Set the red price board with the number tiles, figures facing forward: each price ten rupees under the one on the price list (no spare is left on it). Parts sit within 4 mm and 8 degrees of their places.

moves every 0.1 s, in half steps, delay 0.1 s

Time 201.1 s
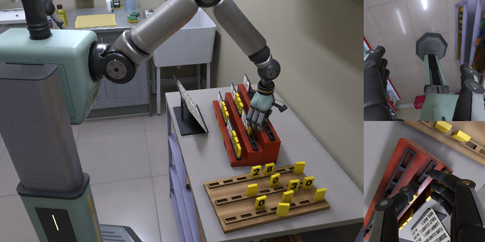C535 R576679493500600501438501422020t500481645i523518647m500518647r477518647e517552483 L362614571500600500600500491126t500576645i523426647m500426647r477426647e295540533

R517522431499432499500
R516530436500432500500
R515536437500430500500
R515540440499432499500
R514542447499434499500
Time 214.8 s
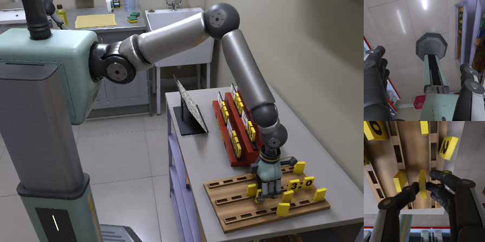C535 R567693431500600500520500402006t500485645i523518647m500508646r477518647e525566470 L362614571500600500600500491126t500576645i523426647m500426647r477426647e295540533

R502412548501560499500
R502422565501562501500
R503436576501562501500
R505448586500562500500
R506460590500562500500
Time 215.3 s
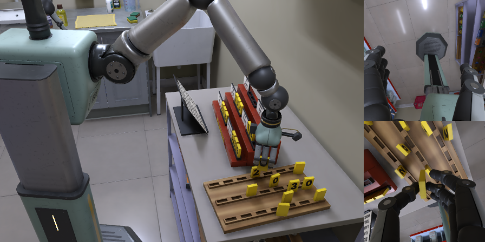C535 R568673451501600500462500407006t500485645i523518647m500508646r477518647e513548476 L362614571500600501600500491126t500576645i523426647m500426647r477426647e295540533

R505470595501562501500
R505476597501562501500
R505486597500562500500
R506498599500562500500
R505518595501562501500
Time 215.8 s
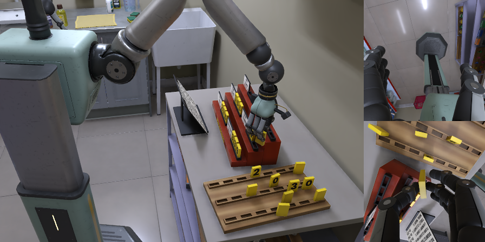C535 R570669478499600499417499444006t500485645i523518647m500508646r477518647e509544480 L362614571500600501600500491126t500576645i523426647m500426647r477426647e295540533

R505536586503562500500
R504558566501560499500
R502568542500552500500
R499558521500532500500
R497538506501514499500
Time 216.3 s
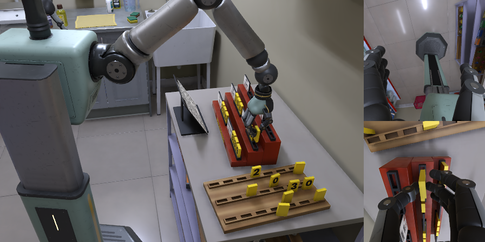C535 R571683494498600500401498488006t500485645i523518647m500508646r477518647e517552480 L362614571500600500600500491126t500576645i523426647m500426647r477426647e295540533

R496518499
hold
hold
hold
hold
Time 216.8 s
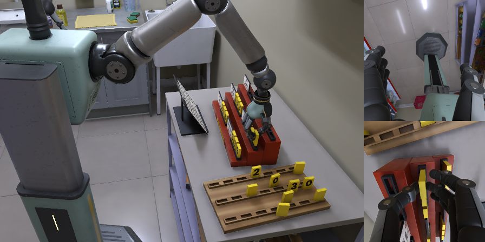C535 R571686494499600500400499492006t500485645i523518647m500508646r477518647e520556479 L362614571500600500600500491126t500576645i523426647m500426647r477426647e295540533

R499500499
R499502499500498497500
R499502499
R497502497
R497504497
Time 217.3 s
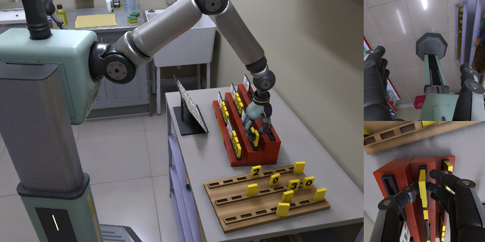C535 R571687494500600500400500491006t500485645i523518647m500508646r477518647e520556479 L362614571500600500600500491126t500576645i523426647m500426647r477426647e295540533

R499506499
R499508499
R497508497
R497508497
R499506499
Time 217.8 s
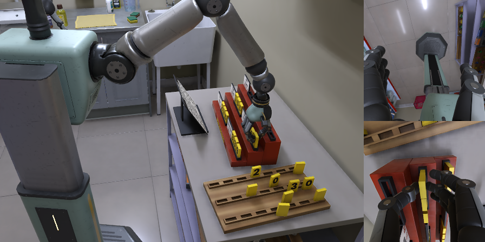C535 R571690494500600500400500491006t500485645i523518647m500508646r477518647e521558479 L362614571500600500600500491126t500576645i523426647m500426647r477426647e295540533

R499506499
R499506499
hold
hold
hold
Rt500491500m500509500
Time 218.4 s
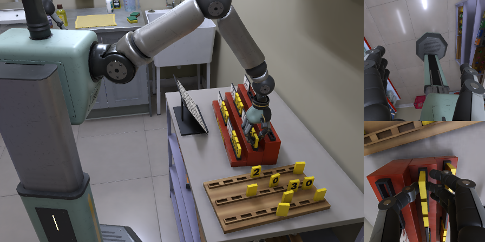C535 R571692494500600500400500491006t500485645i523518647m500508646r477518647e522559479 L362614571500600500600500491126t500576645i523426647m500426647r477426647e295540533

Rt500487500m500508499
Rt500484499m500508499
Rt500496500m500507500
Rt500503500m500503501
Rt500509501m500501501
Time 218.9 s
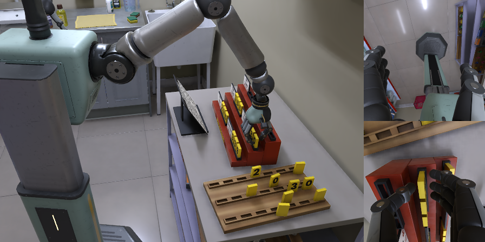C535 R571691494500600500400500491025t500476645i523518647m500518646r477518647e522559479 L362614571500600500600500491126t500576645i523426647m500426647r477426647e295540533

Rt500510500m500499501
Rt500504500
Rt500499500
hold
hold
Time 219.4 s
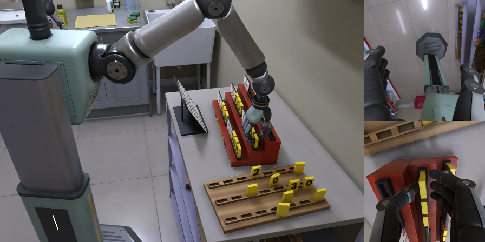C535 R571691494500600500400500491018t500481645i523518647m500518647r477518647e522559479 L362614571500600500600500491126t500576645i523426647m500426647r477426647e295540533

hold
R498480496
R500462489500504500500
R506446470500520500500
R512440446500538500500
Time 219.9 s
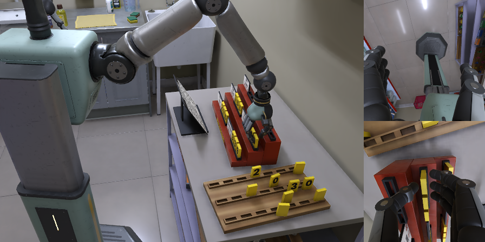C535 R572685492500600500400500497019t500481645i523518647m500518647r477518647e519555478 L362614571500600500600500491126t500576645i523426647m500426647r477426647e295540533

R523452423500550500500
R529474407500558500500
R532494401500562500500
R532508401500560500500
R530520403500560500500
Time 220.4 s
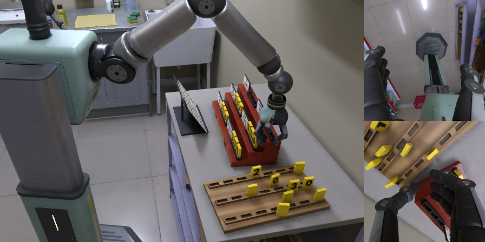C535 R580679467500600500413500549019t500480645i523518647m500518647r477518647e518556465 L362614571500600500600500491126t500576645i523426647m500426647r477426647e295540533

R529530407500560500500
R526538407500562500500
R525544411499560499500
R525548420499556499500
R523548428499552499500
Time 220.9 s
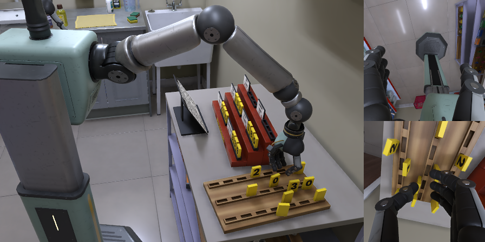C535 R589690443499600500454500589019t500480645i523518647m500518647r477518647e523572453 L362614571500600500600500491126t500576645i523426647m500426647r477426647e295540533

R514540450500532500500
R506528473501514499500
R501512487
R498502496499500499500
hold
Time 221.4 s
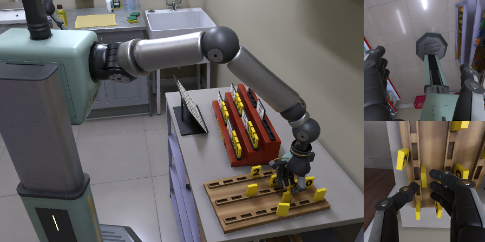C535 R591697436500600500468500595019t500480645i523518647m500518647r477518647e525580450 L362614571500600500600500491126t500576645i523426647m500426647r477426647e295540533

R497498500
R499500499
R499516499
R497532500
R497534500499500501500
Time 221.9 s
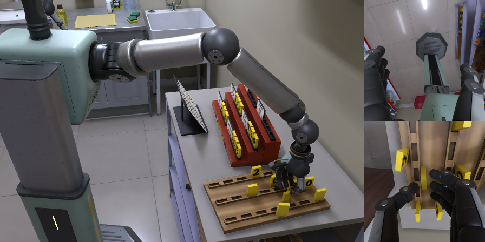C535 R591701436500600500468500595019t500480645i523518647m500517647r477518647e526582450 L362614571500600500600500491126t500576645i523426647m500426647r477426647e295540533

R499530501
R499518499500500500500
hold
hold
hold
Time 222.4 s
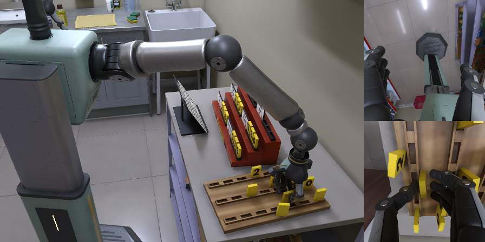C535 R591705436499600500468500595019t500480645i523518647m500518647r477518647e528586451 L362614571500600500600500491126t500576645i523426647m500426647r477426647e295540533

Rt500505500m500491500
hold
hold
hold
Rt500502499m500496499
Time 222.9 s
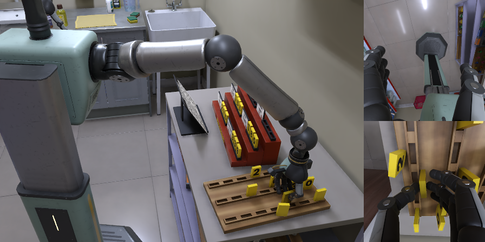C535 R591705436499600500468500595008t500484646i523518647m500510647r477518647e528586451 L362614571500600500600500491126t500576645i523426647m500426647r477426647e295540533

Rt500503499m500495499
Rt500504498m500493498
Rm500492497
Rt500505497m500491496
Rm500491495
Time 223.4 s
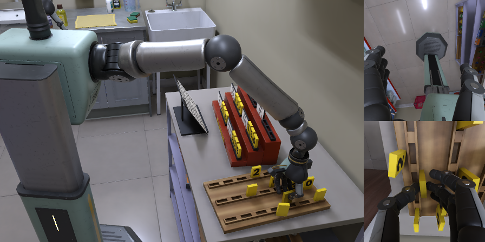C535 R591705436499600500468500595006t500485645i523518647m500509647r477518647e528586451 L362614571500600500600500491126t500576645i523426647m500426647r477426647e295540533

hold
hold
R497478500
R499456501
R497432509500492500500
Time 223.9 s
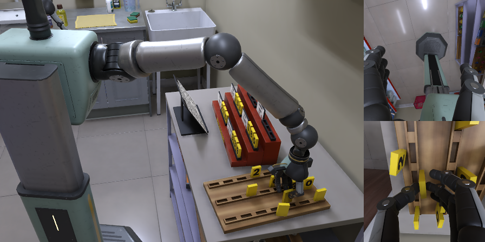C535 R591701436499600500468500595006t500485644i523518647m500508646r477518647e527582451 L362614571500600500600500491126t500576645i523426647m500426647r477426647e295540533

R494414521500484500500
R493406540500478500500
R492414558501476501500
R491428574501476501500
R492442585501474499500
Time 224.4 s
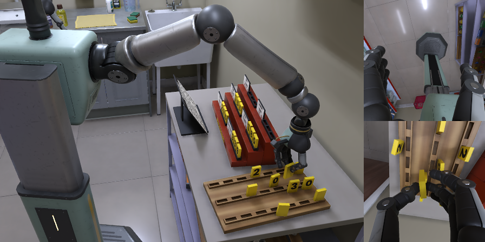C535 R590679449499600500450500587006t500485644i523518647m500508646r477518647e521565457 L362614571500600501600500491126t500576645i523426647m500426647r477426647e295540533

R491454595500474500500
R489462599501474501500
R490466602501474501500
R491466601500476500500e493474548
R490468602501476499500e493478551
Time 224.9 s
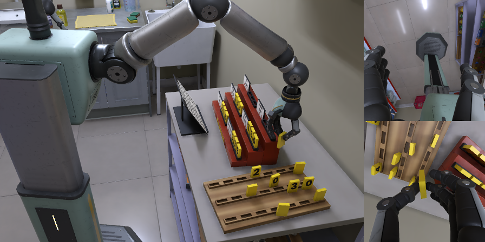C535 R588668477500600499430500572006t500485644i523518647m500508646r477518647e518555469 L362614571500600501600500491126t500576645i523426647m500426647r477426647e295540533

R489470599503476500500
R490472602501474501500
R491474604501474501500
R491476604501476499500
R490478605501476499500
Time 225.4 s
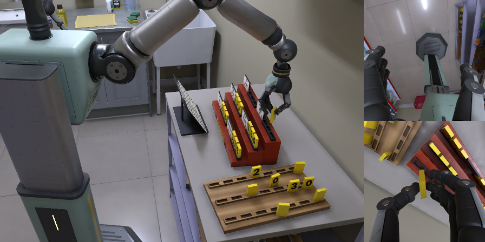C535 R586662506500600500415500553006t500485644i523518647m500508646r477518647e517552483 L362614571500600501600500491126t500576645i523426647m500426647r477426647e295540533

R488480604500474500500
R488482604501474501500
R490484605503476500500
R490486605501476499500
R490488605500474500500
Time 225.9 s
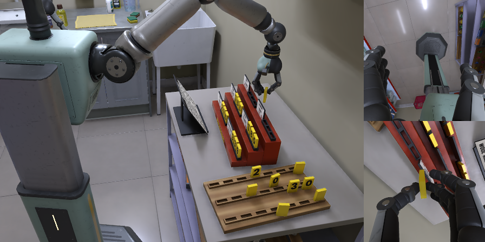C535 R583658536500600499405500531006t500485644i523518647m500508646r477518647e517553499 L362614571500600501600500491126t500576645i523426647m500426647r477426647e295540533

R488490607501474501500
R488494607503476500500
R490500602501476499500
R489514599501474499500
R489532594501474499500
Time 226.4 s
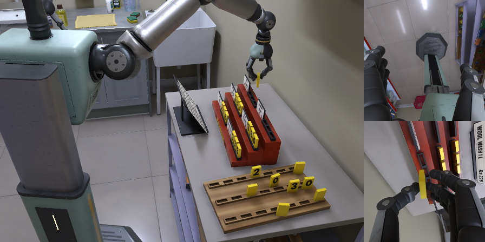C535 R581659565499600499400499507006t500485644i523518647m500508646r477518647e516561518 L362614571500600501600500491126t500576645i523426647m500426647r477426647e295540533

R491554574503476500500
R495568547503480500500
R497560521501486499500
R499540504
R497518497
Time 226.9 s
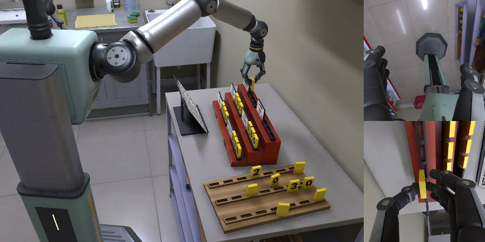C535 R580674577500600499400500492006t500485644i523518647m500508646r477518647e518573528 L362614571500600500600500491126t500576645i523426647m500426647r477426647e295540533

hold
R497496497
R499498499500500500500
R499498499
hold
